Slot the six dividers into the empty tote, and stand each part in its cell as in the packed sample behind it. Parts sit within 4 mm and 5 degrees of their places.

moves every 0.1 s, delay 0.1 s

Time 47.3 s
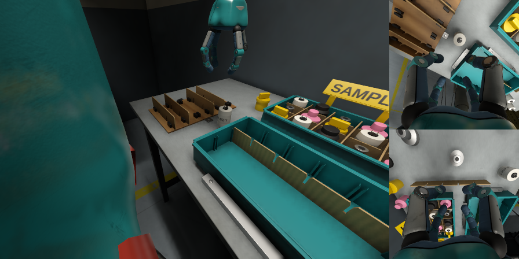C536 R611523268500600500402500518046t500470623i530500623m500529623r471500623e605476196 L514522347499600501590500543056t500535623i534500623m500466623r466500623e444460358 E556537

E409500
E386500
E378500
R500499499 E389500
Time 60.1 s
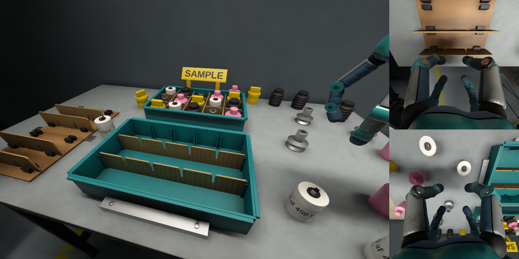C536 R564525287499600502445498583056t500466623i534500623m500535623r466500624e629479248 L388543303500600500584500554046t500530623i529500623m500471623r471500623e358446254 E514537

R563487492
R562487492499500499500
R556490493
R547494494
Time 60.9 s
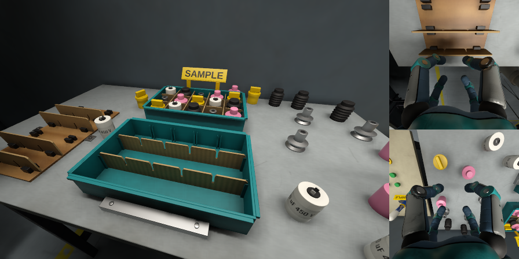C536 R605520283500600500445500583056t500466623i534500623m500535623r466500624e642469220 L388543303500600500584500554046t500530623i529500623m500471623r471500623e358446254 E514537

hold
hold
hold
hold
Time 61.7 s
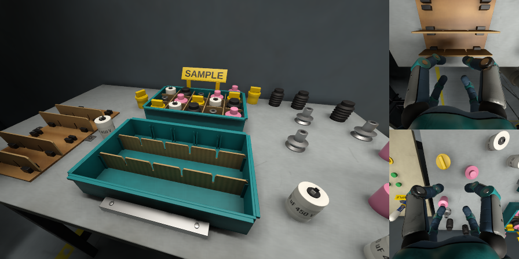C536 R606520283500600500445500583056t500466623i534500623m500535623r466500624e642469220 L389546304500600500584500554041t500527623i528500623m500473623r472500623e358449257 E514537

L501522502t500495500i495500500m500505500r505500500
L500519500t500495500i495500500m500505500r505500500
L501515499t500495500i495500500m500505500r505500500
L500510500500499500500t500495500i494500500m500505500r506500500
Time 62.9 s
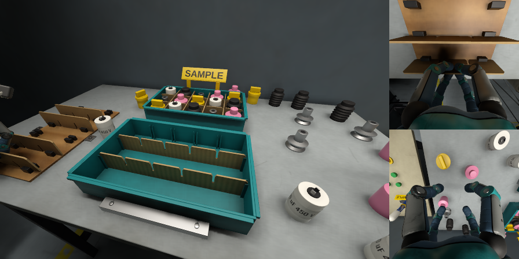C536 R606520283500600500445500583056t500466623i534500623m500535623r466500624e642469220 L389558305500600500584500555007t500510624i510500624m500489624r490500625e358455262 E514537

L500498499t500495497i491500495m500508496r509500495
L500489499t500486491i479500486m500519487r521500486
L502477500500501500500t500479486i470500477m500528478r530500477
R500499499 L514468500500506500500t500479485i469500475m500528476r531500475
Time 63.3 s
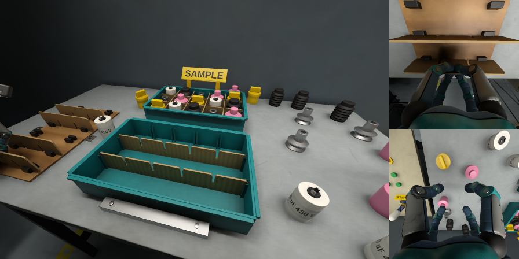C536 R606520282500600500445500583056t500466623i534500623m500535623r466500624e642469219 L389555305500600500584500555002t500508623i508500623m500492623r492500623e358453260 E514537

L528465501500513500500m500528477r530500476
L539471502500522500500
L546481502500530500500
L550488502500533500500
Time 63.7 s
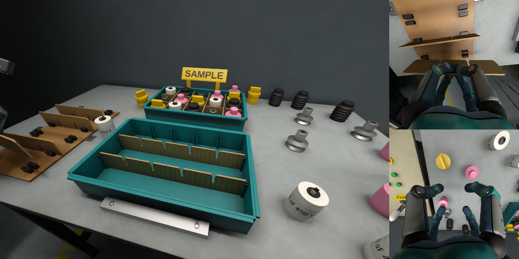C536 R606520283500600500445500583056t500466623i534500623m500535623r466500624e642469220 L402542306500600500595500532001t500507622i507500623m500493622r493500623e359453263 E514537

L551491502500533500500e511518534
L551493502500534500500
L551493502500534500500
L550494501500533500500
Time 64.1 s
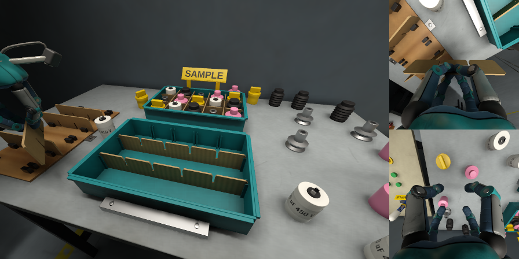C536 R606521282500600500445500583056t500466623i534500623m500535623r466500624e642469220 L424539307500600500598500482001t500507622i507500623m500493622r493500623e365461279 E514537

L550495501500533500500
L550496502500533500500
L549496502500532499500
L544497501500528499500e537510531
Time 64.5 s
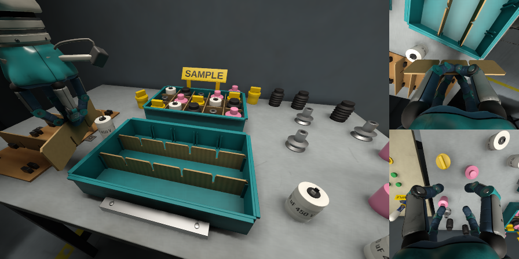C536 R606521282500600500445500583056t500466623i534500623m500535623r466500624e642469219 L446537308500600500578500437001t500507622i507500623m500493622r493500623e379470295 E514537

L538500501500523500500
L530502501501515500500
L523504500501508500500
L513504499500503500500
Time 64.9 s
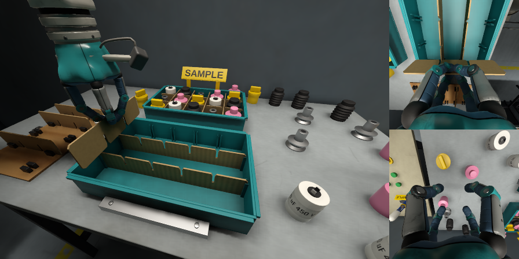C536 R606520282500600500445500583056t500466623i534500623m500535623r466500624e642469219 L461538309500600500556500417001t500507622i507500623m500493622r493500623e391473304 E514537

L505503500
L501501500500500499500
hold
hold
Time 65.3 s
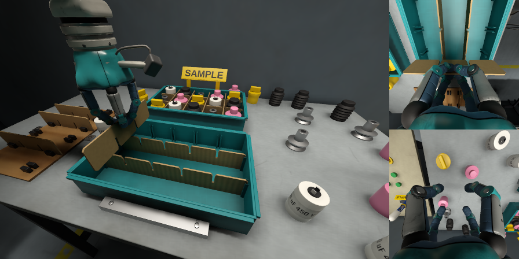C536 R606520282500600500445500583056t500466623i534500623m500535623r466500624e642469219 L464539309500600500554500416001t500507622i507500623m500493622r493500623e392474305 E514537

hold
Li470501476r529501477
hold
hold
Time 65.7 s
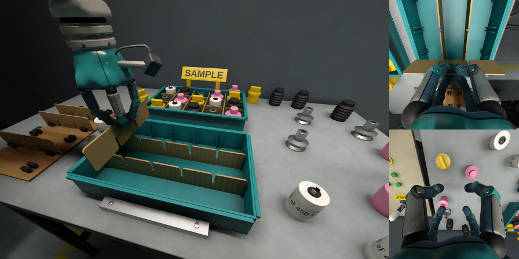C536 R606520282500600500445500583056t500466623i534500623m500535623r466500624e642469219 L464539309501600500554500416001t500507622i507500623m500493622r493500623e392474305 E514537

L500504498501500502500
L500509498502501503500
L500508499
L500504499i470501475r529501477
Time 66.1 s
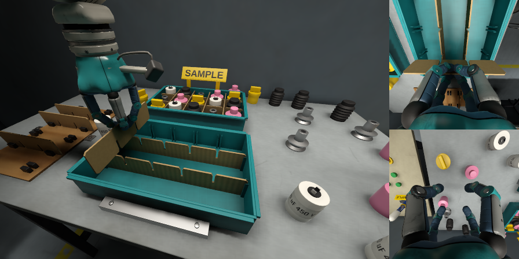C536 R606520282500600500445500583056t500466623i534500623m500535623r466500624e642469219 L464542309498600502553502415001t500507622i507500623m500493622r493500623e394475306 E514537

hold
hold
Li470501475r529501477
Li470501475r529501477
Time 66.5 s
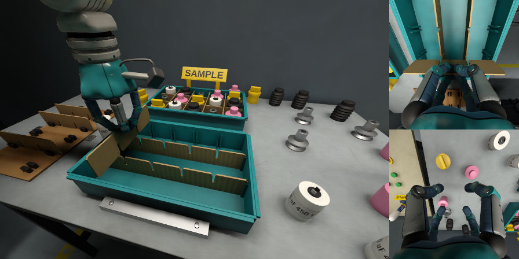C536 R606520282500600500445500583056t500466623i534500623m500535623r466500624e642469220 L464543309498600502553503415001t500507622i507500623m500493622r493500623e394476306 E514537

Li470501475r529501477
Li470501475r529501477
Li470501475r529501477
Li470501475r529501477
Li470501475r529502477
L500504500i470502475r529502477
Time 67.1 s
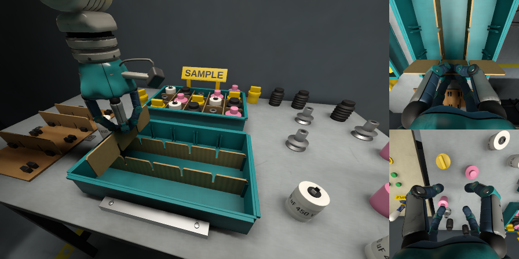C536 R606520282500600500445500583056t500466623i534500623m500535623r466500624e642469219 L464543309498600502553503415001t500507622i507500623m500493622r493500623e394476306 E514537

L499509500i470502475r529502477
L499512500i470502475r529502477
L500512500i470502475r529502477
L500515499i470502475r529502477
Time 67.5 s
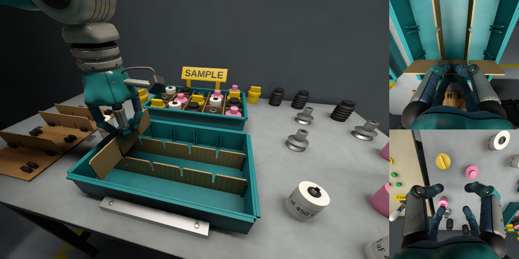C536 R606520282500600500445500583056t500466623i534500623m500535623r466500624e642469219 L464547309498600502553503416001t500507622i507500623m500493622r493500623e394479305 E514537

L500517499i470502475r529502477
L500519499i470502475r529502477
L500519499i470502475r529502477
L500513499i470502475r529502478
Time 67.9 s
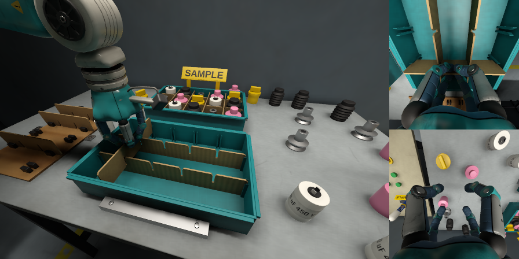C536 R606520282500600500445500583056t500466623i534500623m500535623r466500624e642469219 L464555309498600502553502416001t500507622i507500623m500493622r493500623e395484305 E514537

L500507500i470502475r529502478
L499502500i470502475r529502478
Li470502475r529502477
Li470502475r529502477
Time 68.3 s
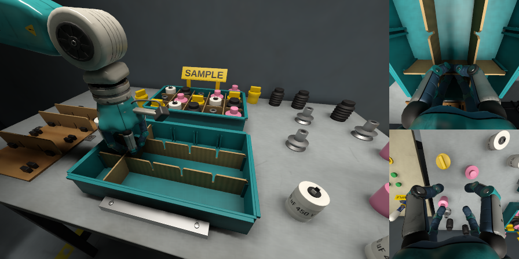C536 R606520282500600500445500583056t500466623i534500623m500535623r466500624e642469220 L464558309498600502553503416001t500507622i507500623m500493622r493500623e395485305 E514537

L500499499i470502475r529502477
Li470502475r529502478
Li470502475r529502478
Li470502475r529502478
Li470502475r529502478
Lt500485490i476502483m500522484r523502484
Lt500495497i491501495m500508495r508501495
L500500499t500501500i501500500m500499500r499500500
Lt500502500i502500500m500498500r498500500
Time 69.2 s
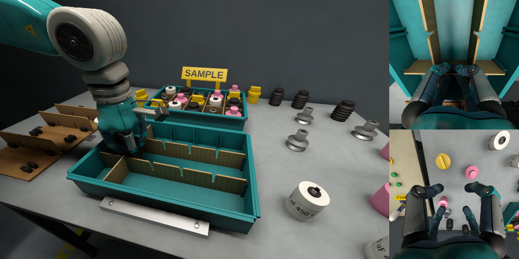C536 R606520282500600500445500583056t500466623i534500623m500535623r466500624e642469220 L464558309498600502553503416004t500508623i508500623m500491623r491500623e395485305 E514537

L499499499t500503500i503500500m500497500r497500500
Lt500504500i504500500m500496500r496500500
Lt500506500i506500500m500495500r494500500
L500499500i506500500m500495500
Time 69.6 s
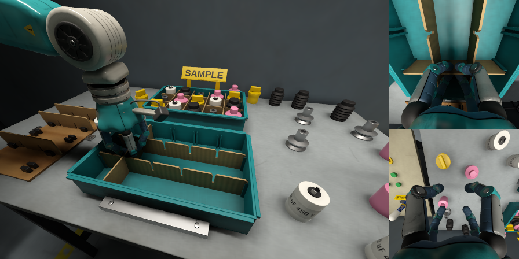C536 R606520282500600500445500583056t500466623i534500623m500535623r466500624e642469219 L464558309498600502553503415013t500513623i513500623m500487623r487500623e395485305 E514537

Lt500502500i503500500m500497500r497500500
L500497500t500504500i504500500m500496500r496500500
L500486499t500512500i512500500m500488500r488500500
L497474501500498500500t500514500i514500500m500486500r486500500
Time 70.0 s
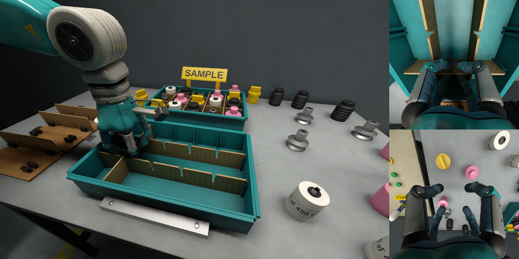C536 R606520282500600500445500583056t500466623i534500623m500535623r466500624e642469219 L464556309498600502553502415025t500520623i519500623m500481623r481500623e395484305 E514537

L485468511500492500500i511500500
L471468521500484499500
L461476527500475499500
L457486530500469499500
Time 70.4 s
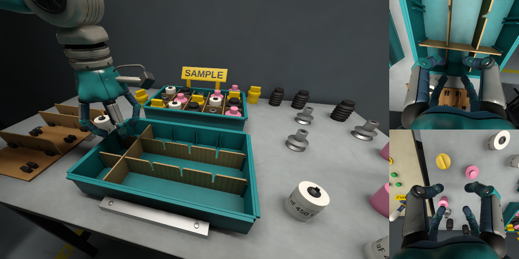C536 R606520282500600500445500583056t500466623i534500623m500535623r466500624e642469220 L453544317499600501571502430046t500530623i529500623m500471623r471500623e385475300 E514537

L457492531500467499500
L457494532500466499500e480487483
L456496532500466500500
L456496532500466500500
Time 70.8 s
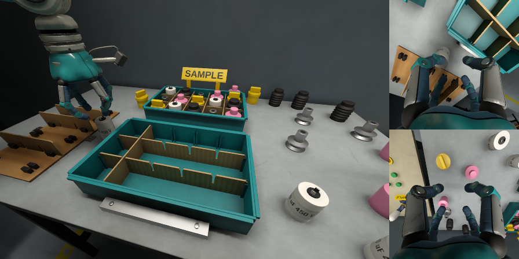C536 R606521282500600500445500583056t500466623i534500623m500535623r466500624e642469219 L436543329499600501595501467046t500530623i530500623m500470623r470500623e377472294 E514537

L456497531500466499500
L456497532501466499500
L457498531501467500500
L459499529500469500500
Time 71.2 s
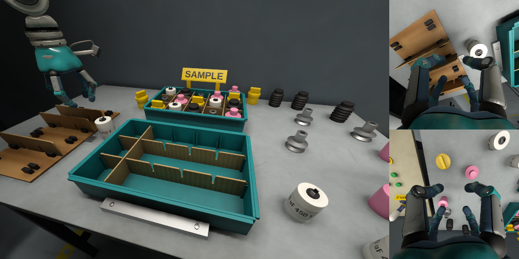C536 R606521282500600500445500583056t500466623i534500623m500535623r466500624e642469220 L415542344500600500597500524046t500530623i530500623m500470623r470500623e373469289 E514537

L463500527500473500500
L469502523500478500500
L476504517500486500500
L484506511500494500500
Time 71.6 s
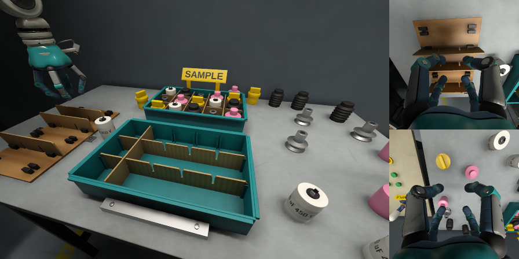C536 R606521282500600500445500583056t500466623i534500623m500535623r466500624e642469219 L402544354500600500584500554046t500530623i530500623m500470623r470500623e374471290 E514537

L491505506
L497502502
L499500500
hold
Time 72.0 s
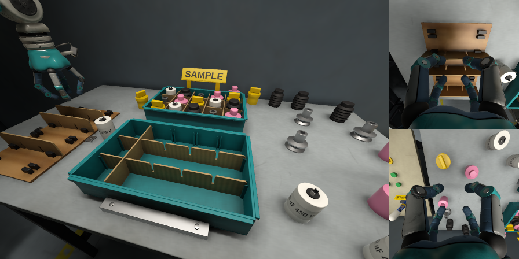C536 R606521282500600500445500583056t500466623i534500623m500535623r466500624e642469219 L399545356500600500584500555046t500530623i530500623m500470623r470500623e374473291 E514537

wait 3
L503510498501500500500t500496500i495500500m500504500r505500500
L505522497501501500500
L504526498t500496500i495500500m500504500r505500500
L501522499t500496500i496500500m500504500r504500500
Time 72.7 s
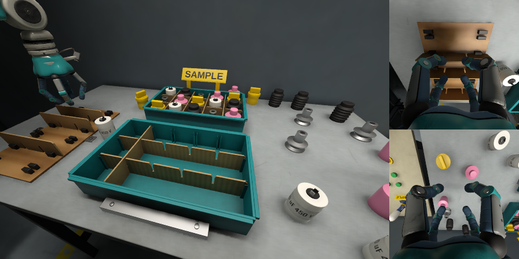C536 R606521282500600500445500583056t500466623i534500623m500535623r466500624e642469220 L400552356500600501584500554040t500527623i526500623m500473623r474500623e375476292 E514537

L500516499t500498500i496500499m500503500r504500499
L500510499t500491497i485500494m500514495r514500494
L500504499t500498500i496500499m500503499r504500499
Lt500492497i489500496m500511496r511500496
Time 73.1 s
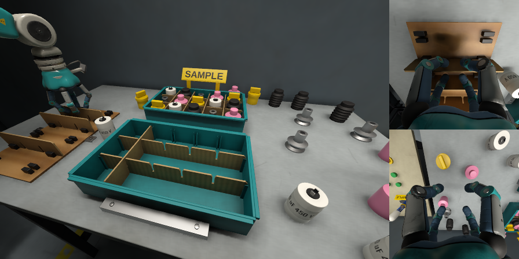C536 R606521282500600500445500583056t500466623i534500623m500535623r466500624e642469220 L401559356500600500584500554025t500520621i517500621m500481621r483500620e376479292 E514537

Lt500503502i507500503m500495503r494500503
hold
Lr492500503
Lt500498501i499500501m500502501r501500501
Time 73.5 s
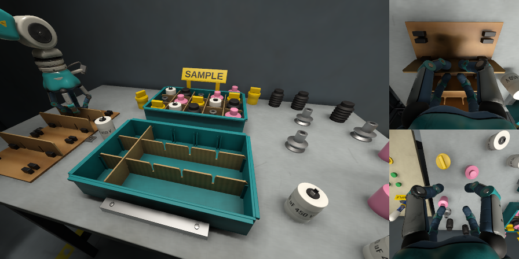C536 R606521282500600500445500583056t500466623i534500623m500535623r466500624e642469220 L401559356500600501584500554029t500522623i520500623m500479623r480500622e376479292 E514537

Lt500495500i496500500m500505500r504500500
Lt500494500i495500500r505500500
Lt500494500i495500500m500506500r505500500
Lt500495500i495500500m500505500r505500500
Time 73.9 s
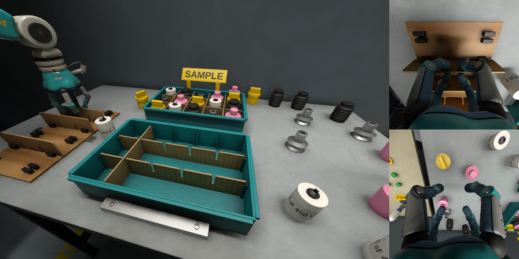C536 R606521282500600500445500583056t500466623i534500623m500535623r466500624e642469219 L401559356500600501584500554021t500517623i518500623m500483623r483500623e376479292 E514537

Lt500494500i495500500m500505500r505500500
Lt500494500i495500500m500506500r505500500
Lt500494500i495500500m500506500r505500500
Lt500494500i494500500m500506500r505500500
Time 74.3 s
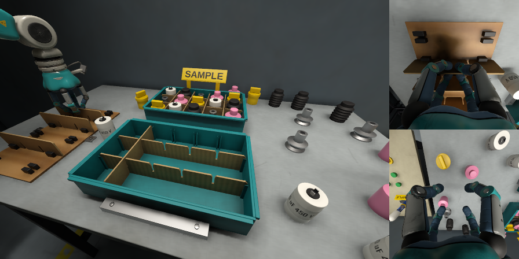C536 R606521282500600500445500583056t500466623i534500623m500535623r466500624e642469219 L401558356500600501584500554008t500510624i512500623m500489624r488500623e376479292 E514537

Lt500500499i494500500m500501499
Lr501500500
Lt500489494i488500493m500515492r513500493
Lt500481490i478500484m500526484r524500484
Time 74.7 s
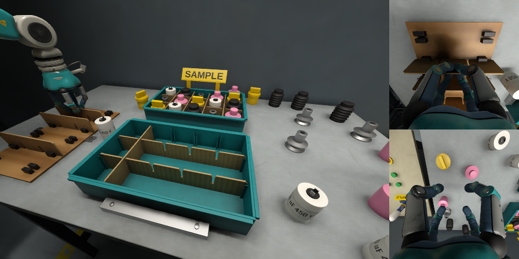C536 R606521282500600500445500583056t500466623i534500623m500535623r466500624e642469219 L401558356500600501584500554007t500509623i509500625m500489624r489500624e376479292 E514537

Lt500476484i470500474m500533475r531500474
L500498499m500531475r530500475
L500490499i472500476m500530476r529500477
L500478499
